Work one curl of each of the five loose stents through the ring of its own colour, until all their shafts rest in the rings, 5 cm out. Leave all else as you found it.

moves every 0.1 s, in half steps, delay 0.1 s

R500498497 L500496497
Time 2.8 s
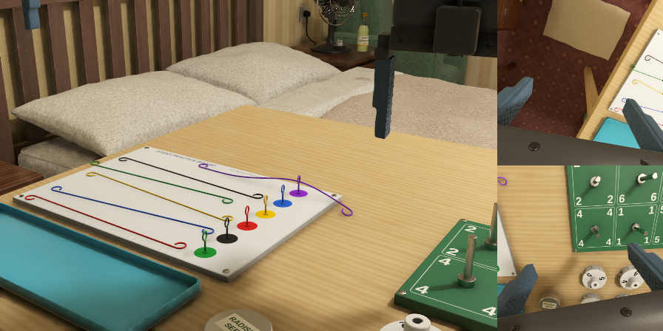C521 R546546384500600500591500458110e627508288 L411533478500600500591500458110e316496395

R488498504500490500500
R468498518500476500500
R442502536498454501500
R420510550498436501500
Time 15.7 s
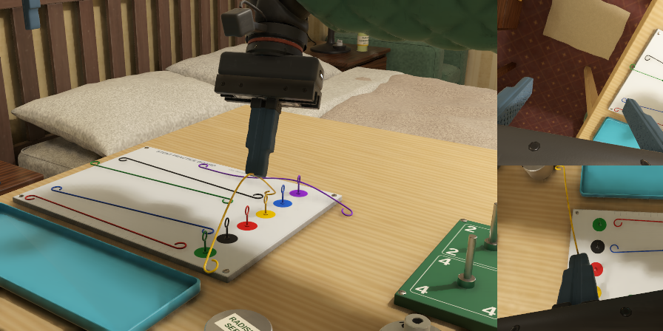C521 R503564408485588454405500531000e595516337 L411533478500600500591500458110e317497395

R496512495500500500500
R493504495
R493496495
R494492492
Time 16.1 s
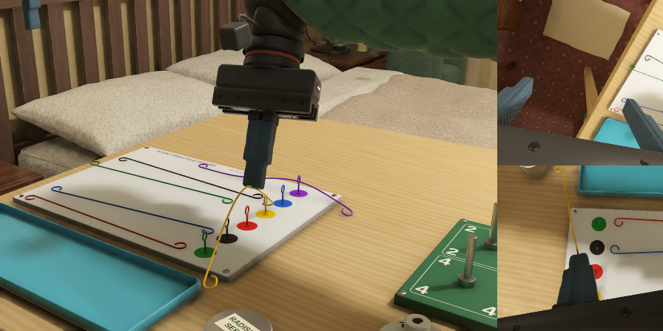C521 R502567407485587454405500531000e595516338 L411533478500600500591500458110e317497395

R497490490
R503490488500498500500
R511492489500490500500
R523494490500480500500e495496504
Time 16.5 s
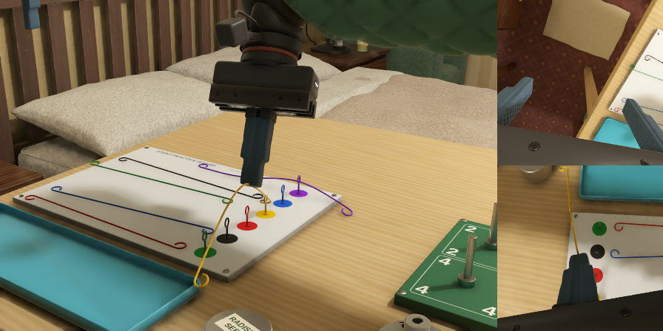C521 R502565405485588454405500530000e595516337 L411532478500600500591500458110e317497395

R534494491500462500500e486486511
R542492495500444500500e483486514
R542488505500432500500e473494524
R540480515500426500500e470494526
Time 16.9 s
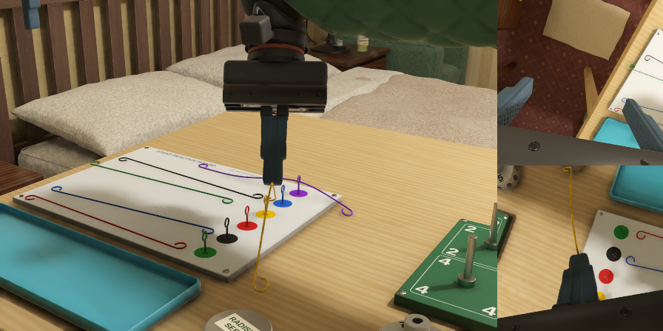C521 R509564405500588452400500501000e595513337 L411532478500600500591500458110e317497395

R524474514500438500500e470488524
R508474507500458497500e473490521
R492482493500478497500
R482490484
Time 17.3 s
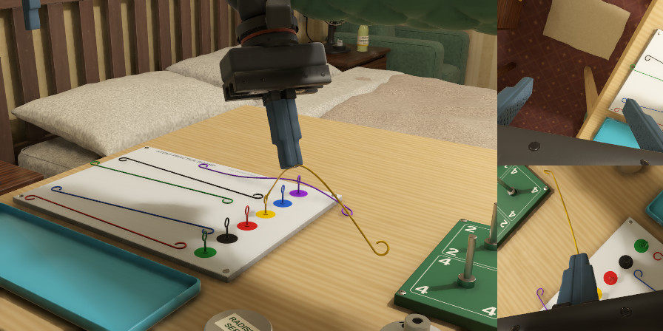C521 R512560407518587455407500463000e591510340 L411533478500600500591500458110e317497395

R478502479500506500500
R477508477501518502500
R473514478501534502500e501514502
R468514479500546500500
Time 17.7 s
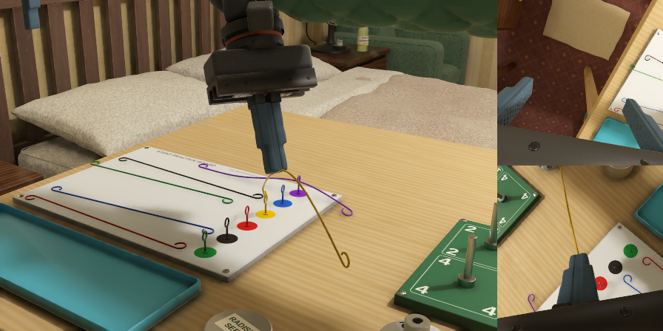C521 R508561404515588454405500469000e590510341 L411533478500600500591500458110e317497395

R467508488500556500500
R468504495500564500500e509514495
R465498504501576502500e513508490
R462496513501584502500e514506489
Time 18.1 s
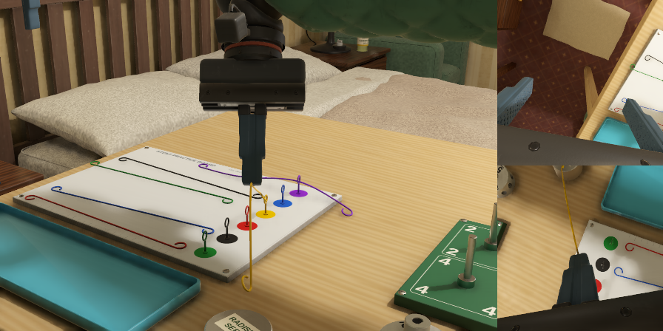C521 R501563402496588452400501510000e593512339 L411532478500600500591500458110e317497395

R461496518501590502500e517510486
R462496523501592502500e519502482
R465498530501594502500e519498480
R467498536501592502500e515494483
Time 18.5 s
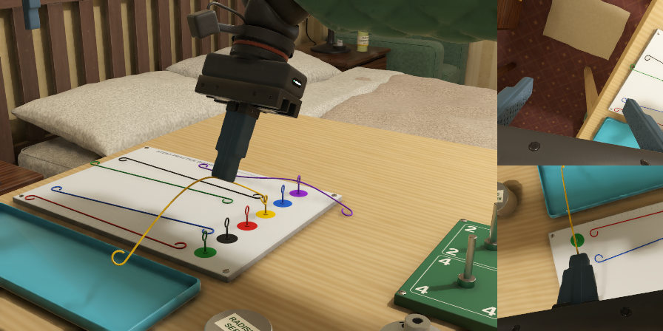C521 R493563406468588464425500567000e597511334 L411533478500600500591500458110e317497395

R472498545501592502500e510488487
R477498551501590502500e507478487
R486498550503582500500e499474493
R493502549502576499500e493466495
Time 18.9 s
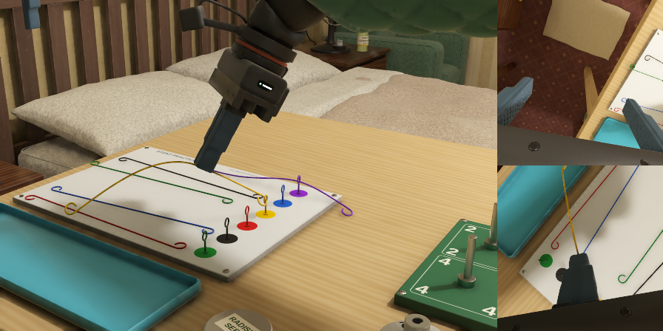C521 R487564416453588490480500598000e600506330 L411532478500600500591500458110e317497395

R499500541502564496500
R502502532501550494500
R505510522499536486500
R507522512496524475500e451454531
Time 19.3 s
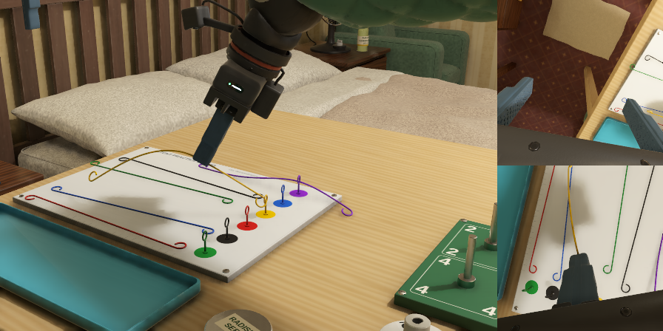C521 R487565424456589509522500598000e599498328 L411532478500600500591500458110e317497395

R509528505491512466500e435448541
R511530501489506460500
R523530497489502460500
R537528491490500465500
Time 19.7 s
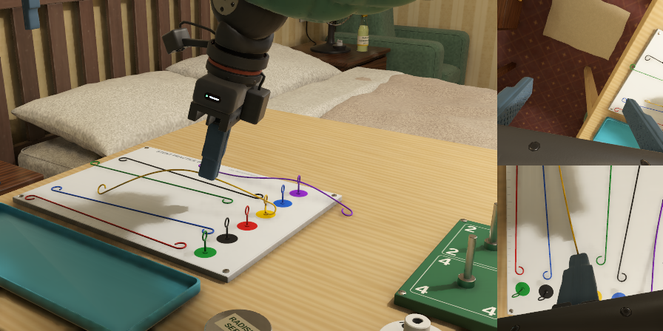C521 R489571426479598507530500595000e588486333 L411533478500600500591500458110e317497395

R551522488490500472500e472486517
R555516482493500478500e485490507
R549506484496500485500e496496501 L502496496
R536502487e503504500
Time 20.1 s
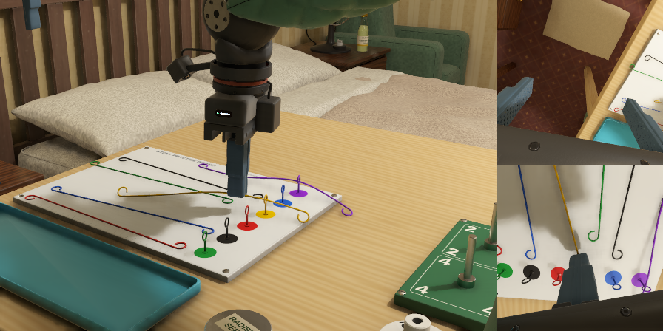C521 R499576423498600501530500595000e583481335 L412533478500600500591500458110e317497396

R519498492499500496500e501508504
R506498495e495510509
R500498497
L500496497
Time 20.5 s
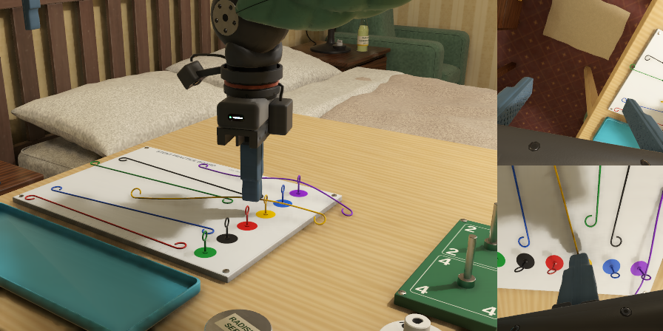C521 R502577422500600500530500595000e584480334 L411533478500600500591500458110e317497396

hold
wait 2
R503496498
hold
hold
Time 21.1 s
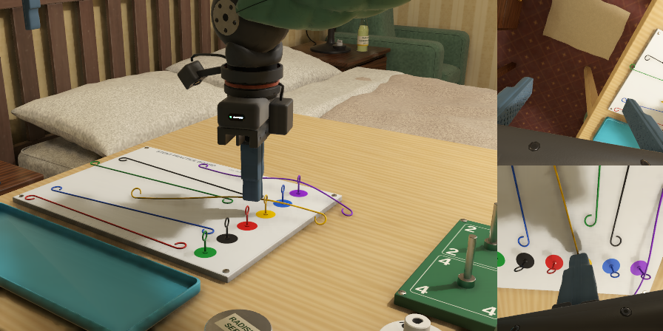C521 R502576422501600500530500595000e584480334 L411533478500600500591500458110e317497396

hold
R500498497500500500510
R500498497500500500509
hold
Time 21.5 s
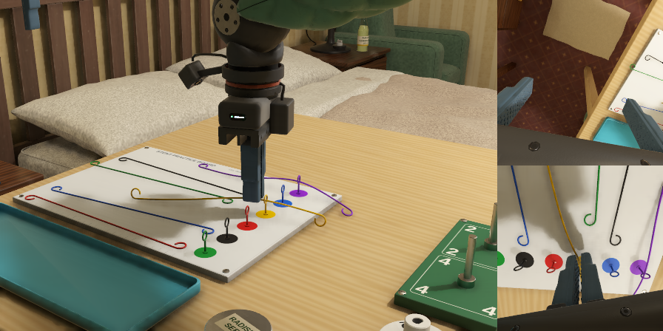C521 R502576422501600500530500595010e584480334 L411533478500600500591500458110e317497395

R500496497
R498486497
R496466495
R477460487501508502500
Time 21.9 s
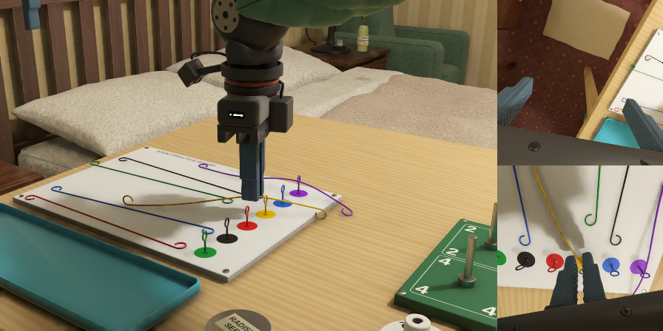C521 R502575422501600500530500595008e584480334 L411533478500600500591500458110e317497395

R446470471501520502500e468478515
R418490458500530500500e451474526
R407502454500534500500e444476529
R418508458500530500500e450488530
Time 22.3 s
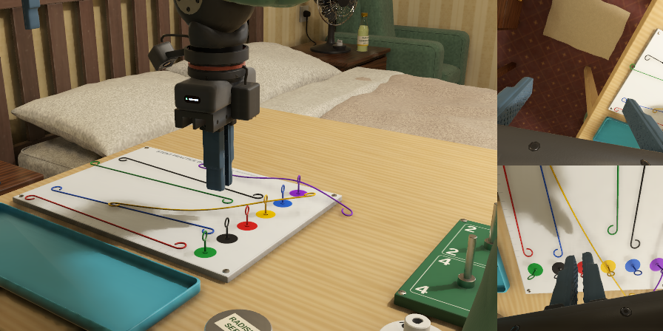C521 R490571416500600500544500590008e579473334 L411532478500600500591500458110e316497395

R438508467498524501500e459494525
R464504477500516503500 L503494498
R484500487
hold
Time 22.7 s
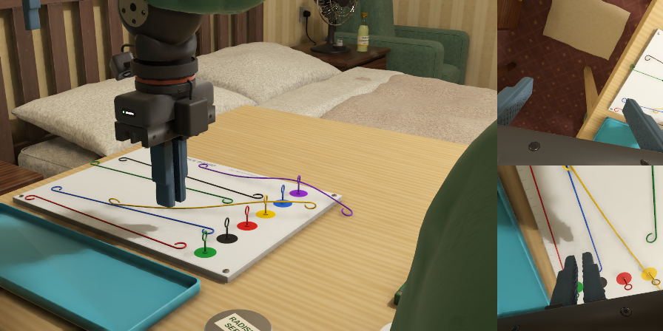C521 R479573411500600500557500582008e571469337 L411533478500600500591500458110e317497396

L500496497
hold
hold
R480498500
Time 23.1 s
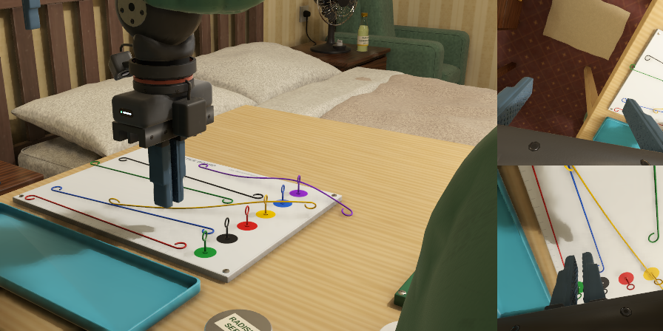C521 R478572411499600500557500582008e571469337 L411533478500600500591500458110e317497396

R458498502
R440500504e447508539 L500496497
R437502504
R450516501502502499500
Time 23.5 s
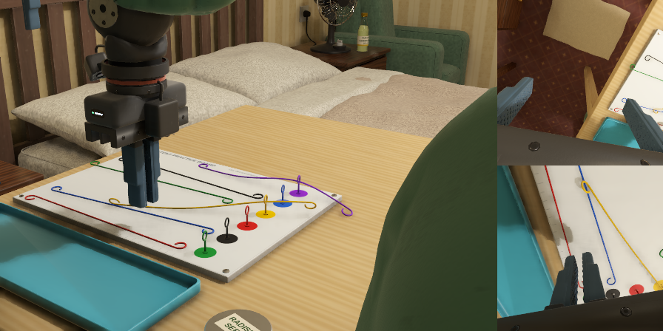C521 R470573412500600500557500582008e565469341 L411533478500600500591500458110e317497396

R469530499
R489530499500500500500
R499524498
R502516499 L502496496
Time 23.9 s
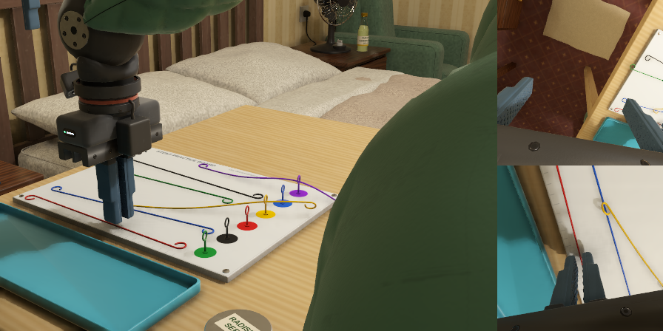C521 R464579412500600500558500582008e559471346 L411533478500600500591500458110e317497396

R500512497
R500506497
hold
R502500499500500500497
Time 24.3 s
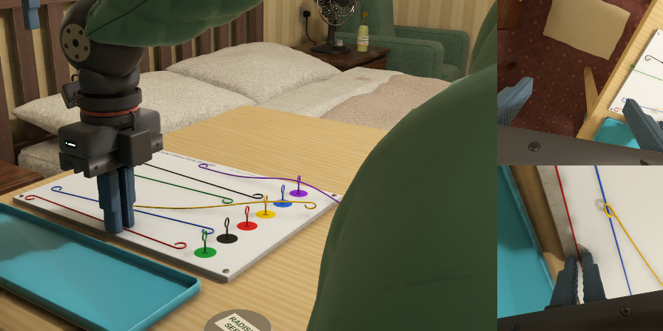C521 R464581412500600500558500582008e559473347 L411533478500600500591500458110e317497396

hold
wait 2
R500500497
Re491506507
hold
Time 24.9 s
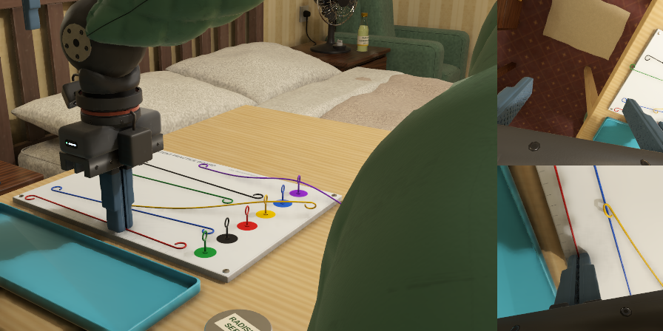C521 R464581412500600500558500582002e559473347 L411533478500600500591500458110e317497396

hold
hold
R502476496509500511500
R503454495517500522500
